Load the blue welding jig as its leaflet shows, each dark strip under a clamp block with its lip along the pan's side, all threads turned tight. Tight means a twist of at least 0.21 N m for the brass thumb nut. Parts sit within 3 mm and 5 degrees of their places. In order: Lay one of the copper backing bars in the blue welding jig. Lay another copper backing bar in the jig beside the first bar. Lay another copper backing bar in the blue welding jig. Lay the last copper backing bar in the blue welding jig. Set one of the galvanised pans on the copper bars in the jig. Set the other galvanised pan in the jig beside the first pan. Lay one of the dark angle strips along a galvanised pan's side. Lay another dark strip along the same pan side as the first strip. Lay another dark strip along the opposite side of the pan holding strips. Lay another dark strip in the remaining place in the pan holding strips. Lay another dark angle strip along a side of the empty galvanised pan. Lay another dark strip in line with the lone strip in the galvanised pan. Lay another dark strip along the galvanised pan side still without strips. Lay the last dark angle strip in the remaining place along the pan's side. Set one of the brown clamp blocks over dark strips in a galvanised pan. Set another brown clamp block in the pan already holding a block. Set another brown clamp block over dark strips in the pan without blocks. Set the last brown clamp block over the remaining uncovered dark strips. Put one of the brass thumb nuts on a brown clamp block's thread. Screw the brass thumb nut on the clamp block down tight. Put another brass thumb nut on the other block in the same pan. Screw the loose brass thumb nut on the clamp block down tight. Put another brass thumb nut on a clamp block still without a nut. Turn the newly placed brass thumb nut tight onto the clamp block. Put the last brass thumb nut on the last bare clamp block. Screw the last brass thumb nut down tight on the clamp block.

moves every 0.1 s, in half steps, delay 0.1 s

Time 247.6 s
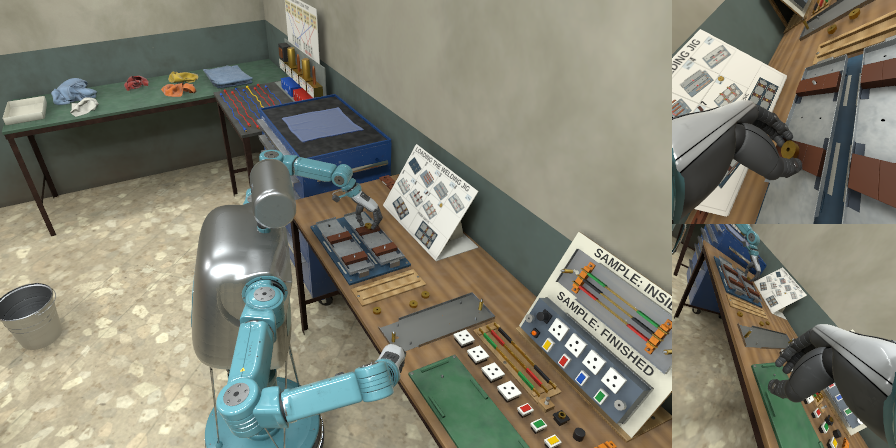C535 R523753444512597523542474587022t515529624i522565625m504565625e441729406 L519785649499600501401499514031t516476625i524430626m506430625e427731677

L502498500500406498500
L502498500502400498500
L502502500500394500500e585470487
L502502502500388500500
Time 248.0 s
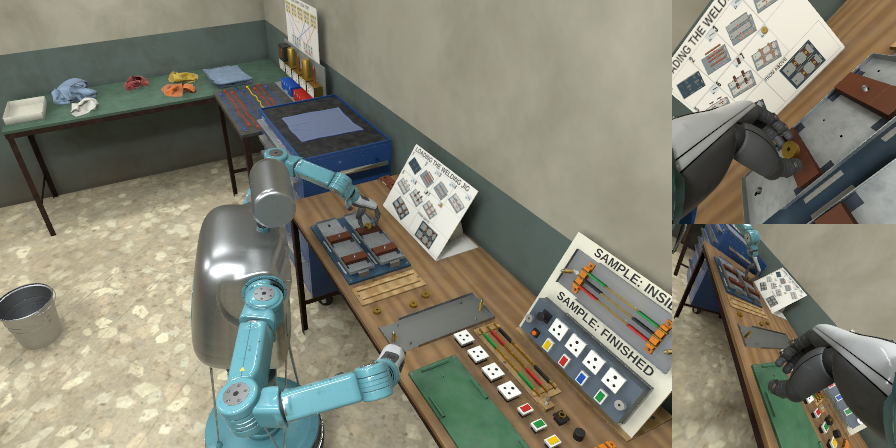C535 R523753444512597523542474587022t515529624i522565625m504565625e441729406 L519785649500600500415500447031t516476625i524430626m506430625e439727675

L500500502502386502500
L500502500502394502500
L500502500502408502500
L500502498500434502500
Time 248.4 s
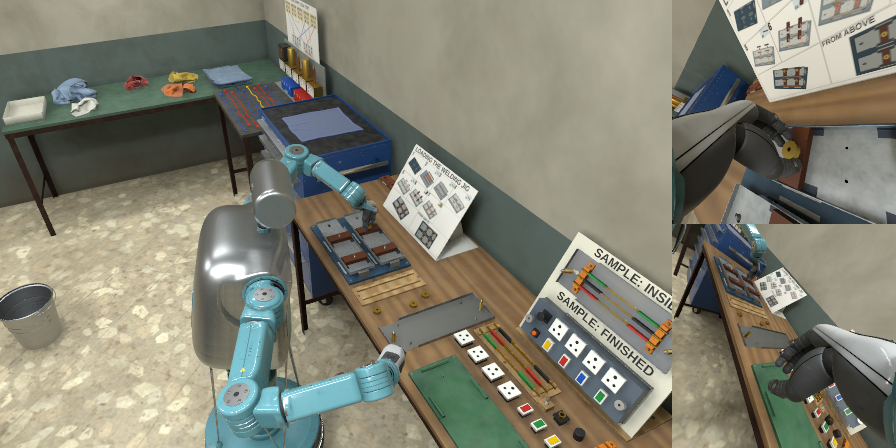C535 R523753444512597523542474587022t515529624i522565625m504565625e441729406 L519785649501600500476500403031t516476625i524430626m506430625e458723669

L500500498500468502500e526490485
hold
hold
hold
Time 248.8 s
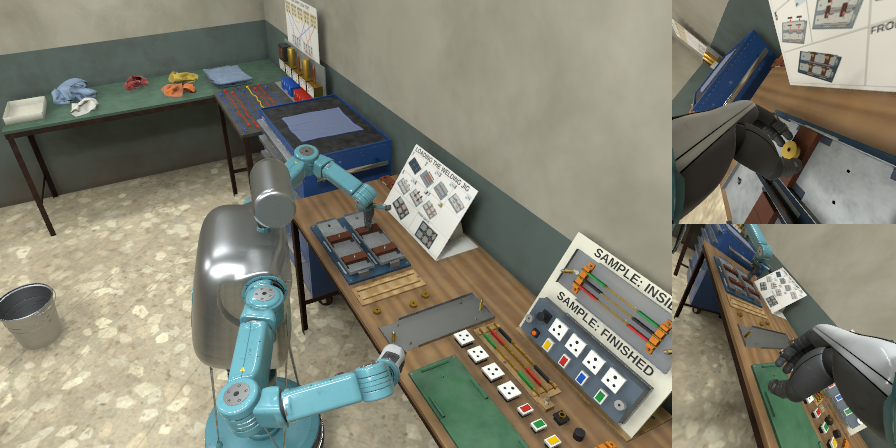C535 R523753444512597523542474587022t515529624i522565625m504565625e441729406 L519785649500600500498500400031t516476625i524430626m506430625e462722667

Lt500497500i500504500m500503500
Lt500494500i500506500m500505500
Li500506500m500505500
Lt499495500i500506500m500505500
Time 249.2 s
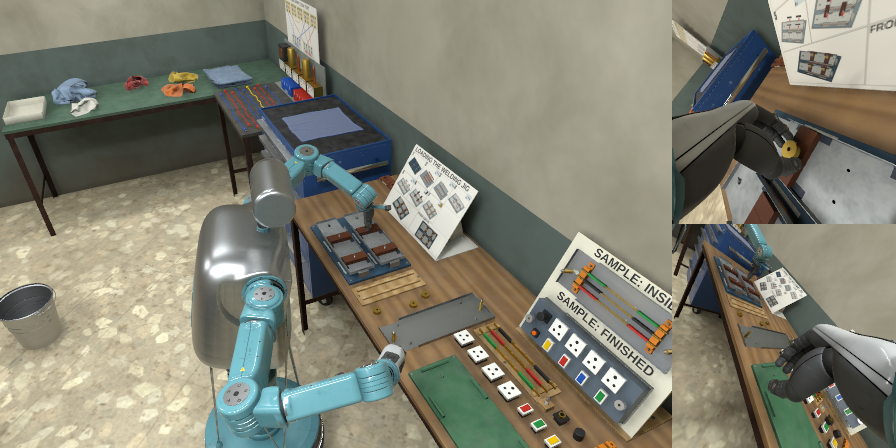C535 R523753444512597523542474587022t515529624i522565625m504565625e441729406 L519785649500600500497500400024t516473625i524435626m506434625e462722667

Lt499500500i500501500m500505500
Lt500493498i499505498m500503498
Lt502480493i498511496m500508496
Lt503469488i497516494m500512493
L500500500500508500500t503471489i497515495m500512495
L500500500500548500500t503471489m499513495
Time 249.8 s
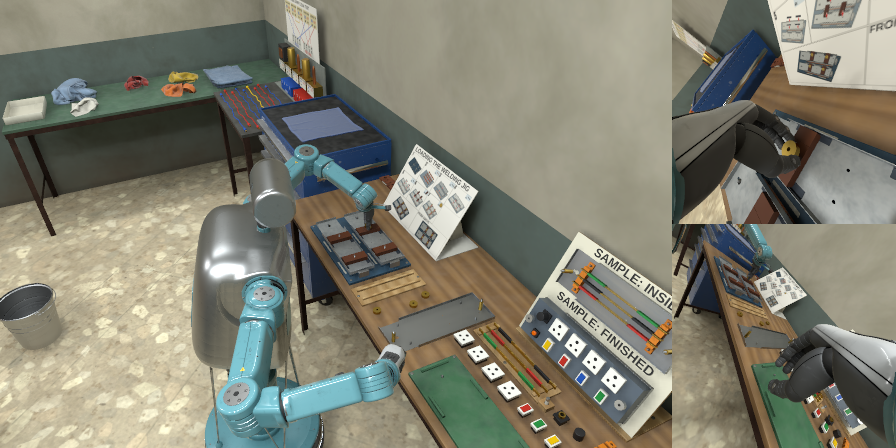C535 R523753444512597523542474587022t515529624i522565625m504565625e441729406 L519785649500600500497500400018t516470624i524437625m506437625e462722667

L498500500500590500500i497515495
L498500500500612500500t503471488i498516494m499514494
L498500500498616500500t503468486i498518493m500515493
L500500500498616500500t502468486
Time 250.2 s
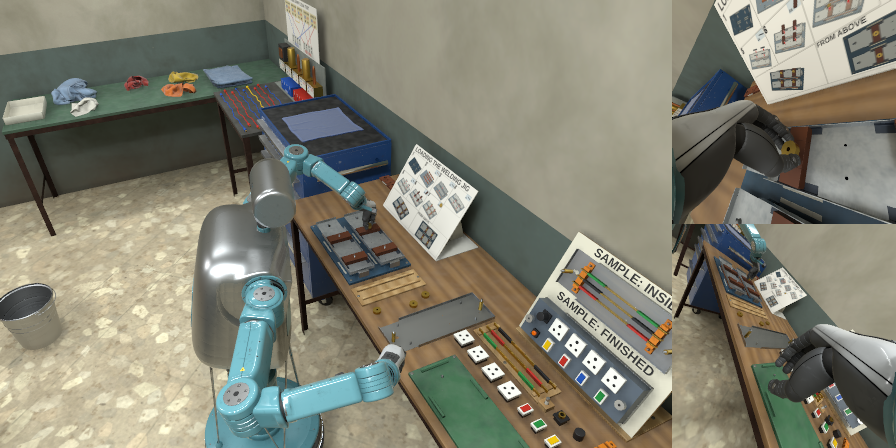C535 R523753444512597523542474587022t515529624i522565625m504565625e441729406 L519785649499600500438500421018t517470624i524437625m505437625e443726674

L500500500500612498500i496517494
L500500500500604498500
L500500500500594498500
L500500500498588498500
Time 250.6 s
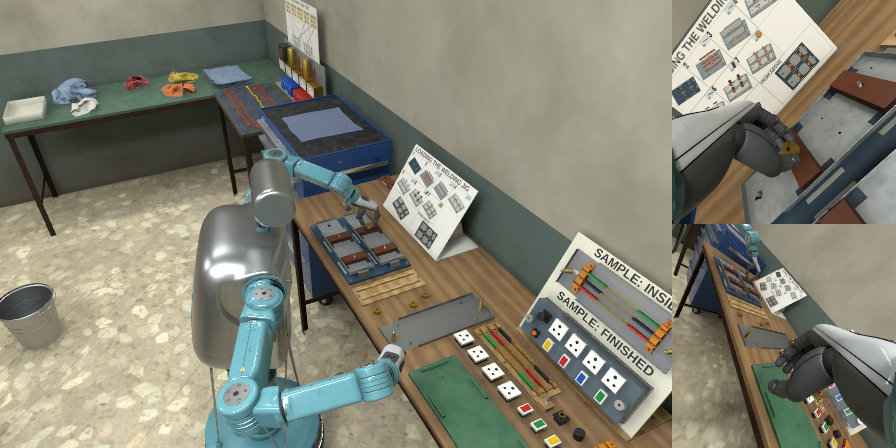C535 R523753444512597523542474587022t515529624i522565625m504565625e441729406 L519785649499600501401499488018t516470624i523437625m506437625e428730677

L500500500498584500500
L500500500500584500500
L500500500500586500500e533488501
L500500500500590500500
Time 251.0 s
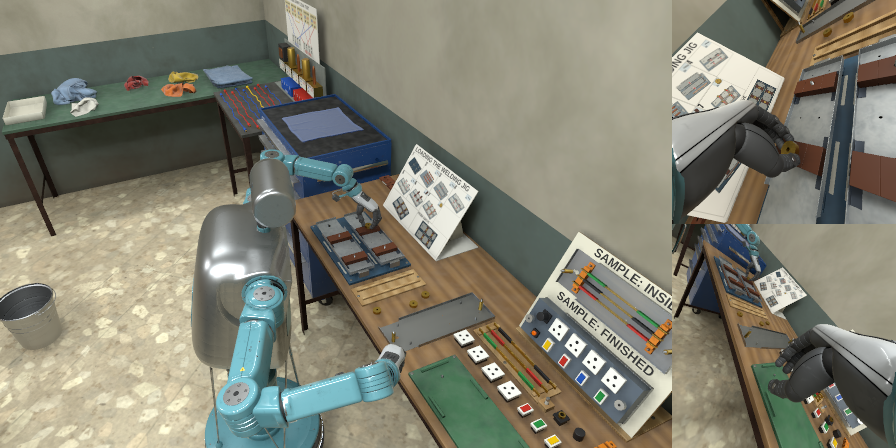C535 R523753444512597523542474587022t515529624i522565625m504565625e441729406 L519785649500600500412499547018t516470624i523437625m506437625e430729677

L500500500500594500500
L500500500500602500500
L500500498500612500500e595484476
L500500498500616500500t501469487
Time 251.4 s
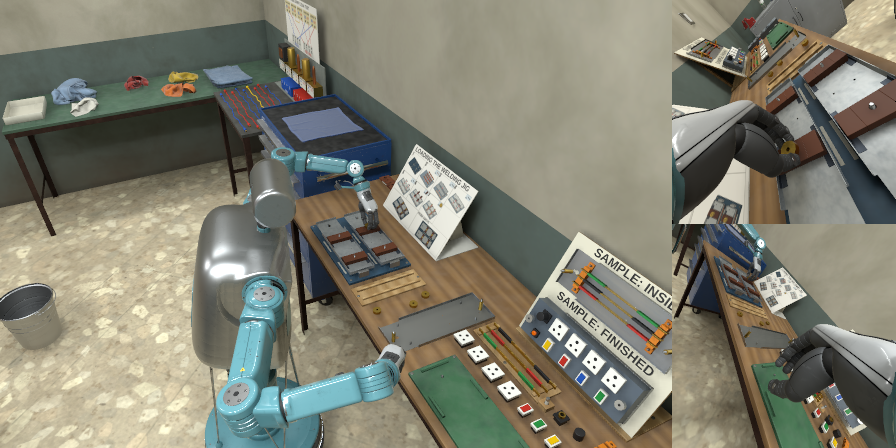C535 R523753444512597523542474587022t515529624i522565625m504565625e441729406 L519785650500600500464500593018t516470624i523437625m506437625e446727674

L500500498502618500500
L500500498502618500500
L500500498500618500500e592496446
L500500498502618500500
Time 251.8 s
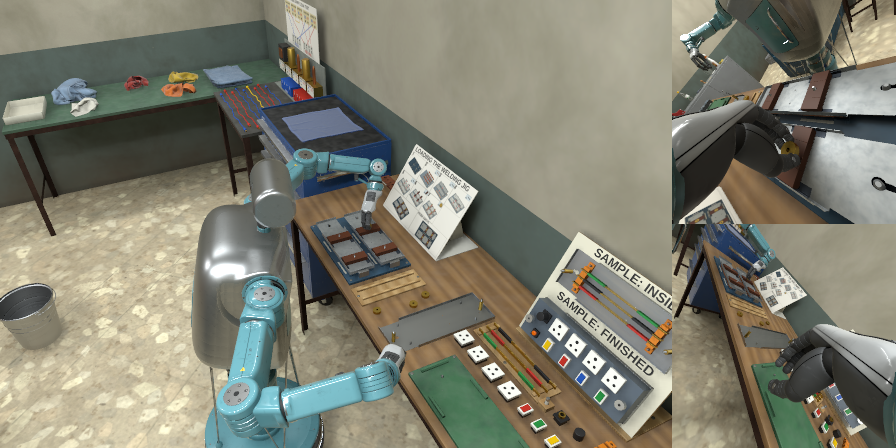C535 R523753445512597523542474587022t515529624i522565625m504565625e441729406 L519785650501600500546500589018t516470624i523438625m506437625e467727664

L500500498502616500500
L500500498502604502500e541492465
L499500496502588502500
L499500496502556500500
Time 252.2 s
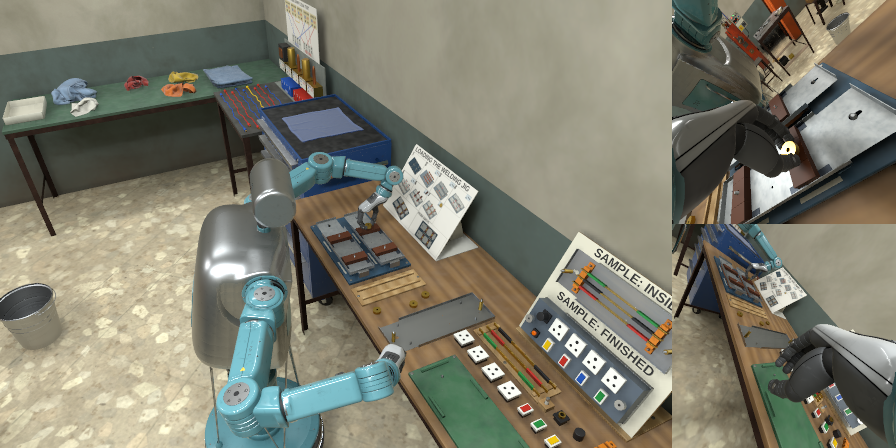C535 R523753445512597523542474587022t515529624i522565625m504565625e441729406 L519785650500600499595500531018t516470624i523438625m506437625e477725657

hold
L498500498502506500500
hold
hold
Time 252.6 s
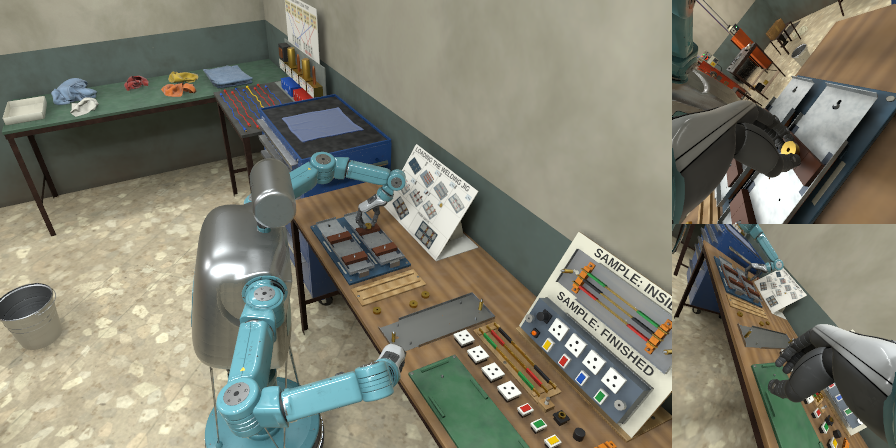C535 R523753445512597523542474587022t515529624i522565625m504565625e441729406 L519785649500600499599500514018t517470624i523438625m506437625e477725656

L498498498502494500500t499481494i499509497m500508497
L498496498502488500500t500498500i500501500m500501500
L498498498500476500500t500501500i500499500m500499500e494494503
L500498498500458498500t500501500i499498500m500498500
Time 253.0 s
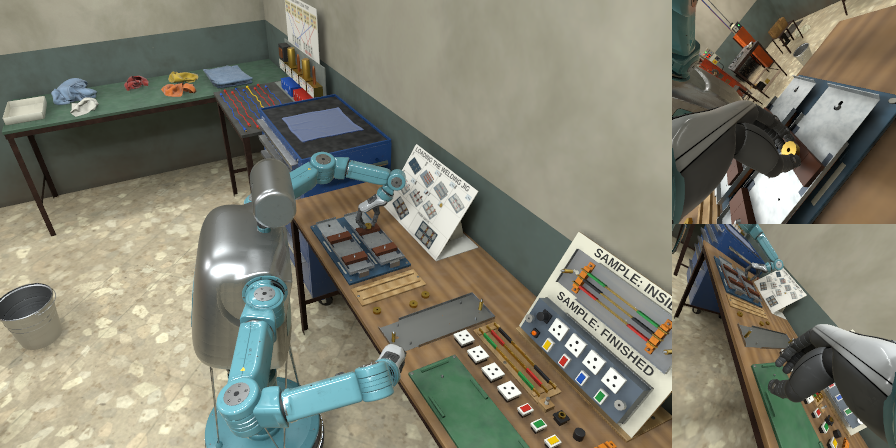C535 R523753445512597523542474587022t515529624i522565625m504565625e441729406 L519785649499600500598501520021t516473625i524437626m506437625e477725656

L500500500502428498500t500500499i499498499
L500500502502402500500t500501500i500498500m500497500
L498500502500390500500t500504500i500495500m500495500e447508544
L498500502500386500500m500496500
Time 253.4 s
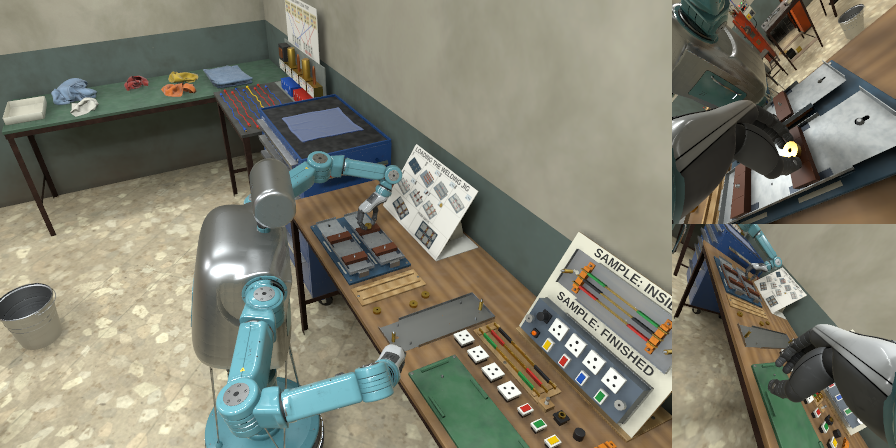C535 R523753444512597523542474587022t515529624i522565625m504565625e441729406 L519785649500600500572500569026t516475625i523434625m506434625e470726662

L500500500500386500500t500502499i500497500e415500551
L500498500498386498500t499500500
L500498500498386498500i501500500
L498500502500386498500e391502537
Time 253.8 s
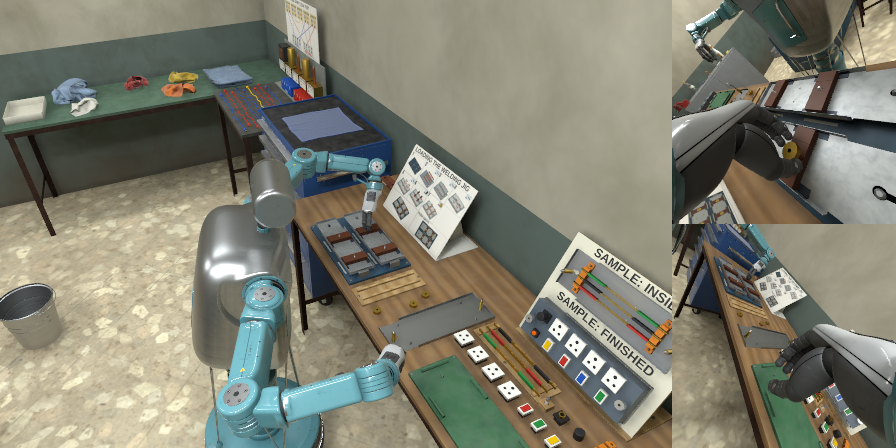C535 R523753444512597523542474587022t515529624i522565625m504565625e441729406 L519785649500600500498500600032t515477624i523430626m506431625e450727672

L498500500500390498500t500499500
L498500498500394498500
L500500500500402498500
L500500500500410498500
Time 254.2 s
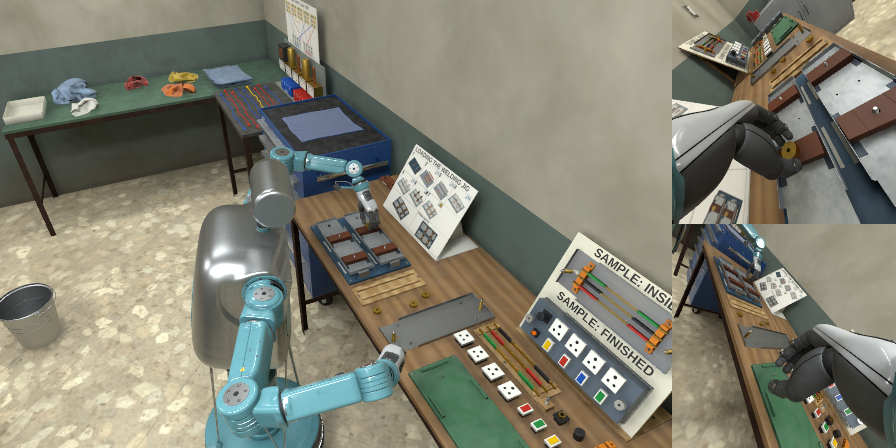C535 R523753444512597523542474587022t515529624i522565625m504565625e441729406 L519785649499600501428499569031t515476625i524430626m506431625e432729676

L500500498500416498500
L500498498500416498500
L502498498498416498500
L502500498498412500500
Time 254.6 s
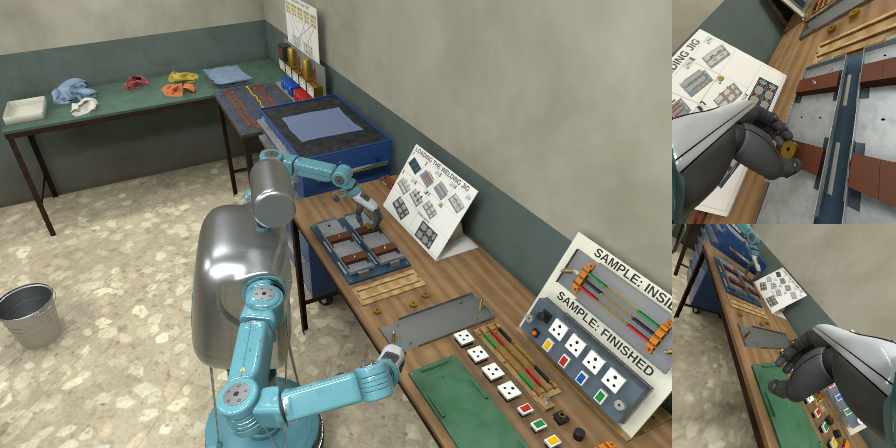C535 R523753444512597523542474587022t515529624i522565625m504565625e441729406 L519785649500600501401499514031t515476625i524430626m506431625e427730677

L502500500500406500500
L502498500502402500500e560474496
L502500500502394500500
L500500502502388500500
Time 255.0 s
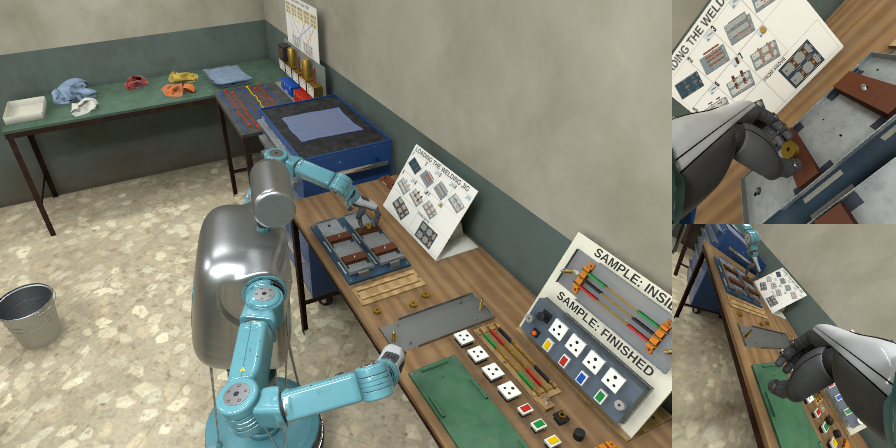C535 R523753444512597523542474587022t515529624i522565625m504565625e441729406 L519785649499600500414500449031t515476625i524430626m506431625e439726675

L500502502500386500500e610470465
L500502502500388500500
L500502500502400502500
L500504498501420504500
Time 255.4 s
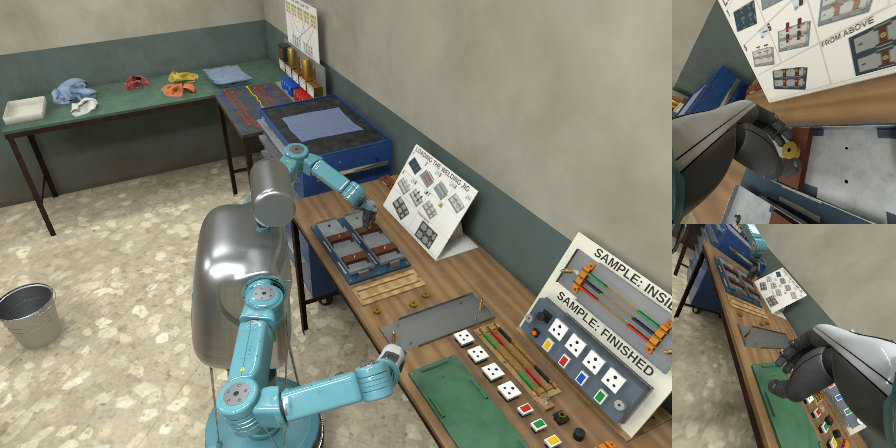C535 R523753444512597523542474587022t515529624i522565625m504565625e441728406 L519785649501600500477500403031t515476625i524430626m506431625e459722668

L500502498500454502500
hold
hold
L500500500500500502500
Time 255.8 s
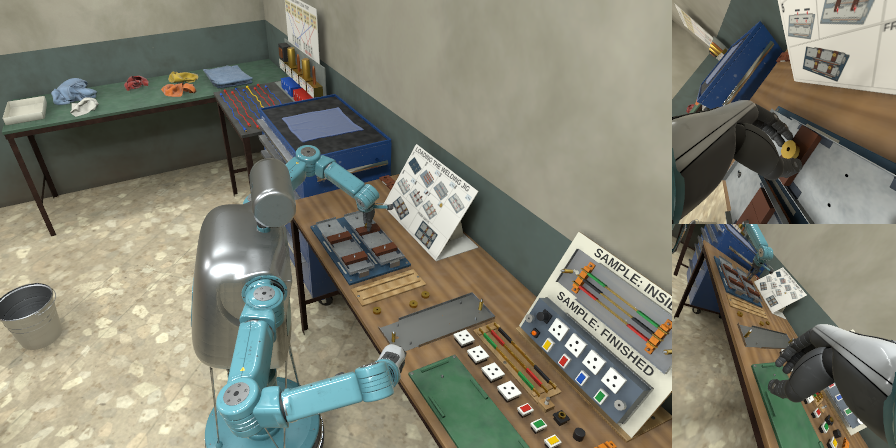C535 R523753444512597523542474587022t515529624i522565625m504565625e441728406 L519785649500600500506500400031t515476625i524430626m506431625e463722666

hold
Lt500499500i500501500
Lt500494500i500506500m500505500
hold
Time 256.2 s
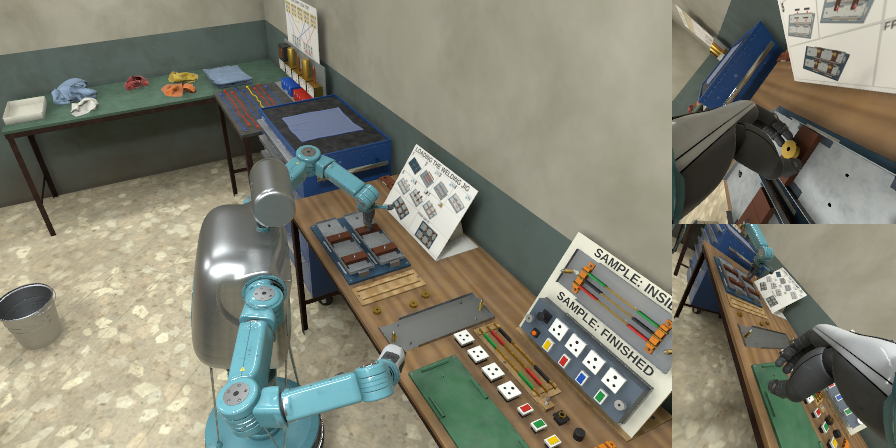C535 R523753444512597523542474587022t515529624i522565625m504565625e441728406 L519785649500600500506500400028t515475625i524432626m506432625e464722666

Lt500495500i500506500m500505500
Lt500500499i500501500m500505500
Lt500498499i499502499m500501499
Lt501485495i498508497m500506497
Lt503472491i498514496m499511495
Lt504466486i498517494m499515493
